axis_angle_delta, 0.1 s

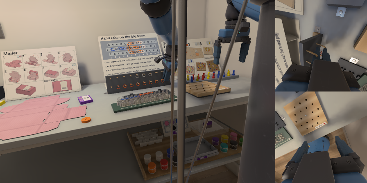R 435 -187 163, 14 0 -99, 0 -100 0, 94. L 676 41 54, 39 17 -91, -88 -24 -42, 12. Base. Camera -223 172 250, 96 4 -28, 2 -100 -8

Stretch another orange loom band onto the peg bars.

right position: 0.0 0.0 0.0; rotation: 0.99 0.11 -0.01 0.1
left position: 0.1 0.1 -0.4; gripper: 0.9
base: 0.0 0.0 0.0
